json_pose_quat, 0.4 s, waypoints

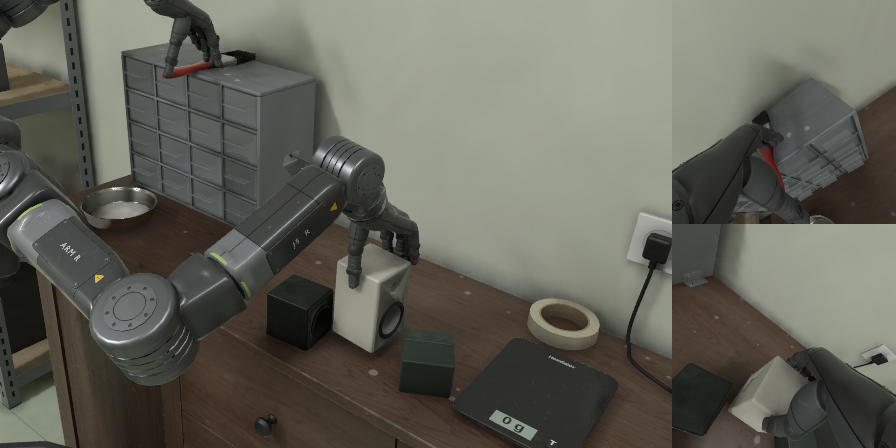R 386 -597 140, 0 0 -100, 100 0 0, 74, tips 18 6 125, 21 95 126, 4 94 125, -13 93 122, -28 93 108. L 495 -96 326, 0 0 -100, -100 0 0, 96, tips 15 12 123, 21 -106 124, 4 -106 125, -13 -107 122, -28 -104 102. Camera -362 -1068 664, 72 52 -46, 61 -79 6
{"right": {"position": [0.386, -0.597, 0.140], "rotation": [0.003, -0.707, -0.707, 0.000], "gripper": 0.074, "thumb": [0.018, 0.006, 0.125], "index": [0.021, 0.095, 0.126], "middle": [0.004, 0.094, 0.125], "ring": [-0.013, 0.093, 0.122], "little": [-0.028, 0.093, 0.108]}, "left": {"position": [0.495, -0.096, 0.326], "rotation": [0.000, 0.708, -0.706, -0.001], "gripper": 0.096, "thumb": [0.015, 0.012, 0.123], "index": [0.021, -0.106, 0.124], "middle": [0.004, -0.106, 0.125], "ring": [-0.013, -0.107, 0.122], "little": [-0.028, -0.104, 0.102]}}

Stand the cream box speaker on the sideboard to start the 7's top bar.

{"right": {"position": [0.480, -0.588, 0.157], "rotation": [0.001, -0.707, -0.707, 0.000], "gripper": 0.059, "thumb": [0.017, 0.056, 0.112], "index": [0.021, 0.070, 0.126], "middle": [0.005, 0.077, 0.124], "ring": [-0.012, 0.086, 0.122], "little": [-0.027, 0.090, 0.109]}, "left": {"position": [0.496, -0.096, 0.326], "rotation": [0.001, 0.708, -0.706, -0.001]}}
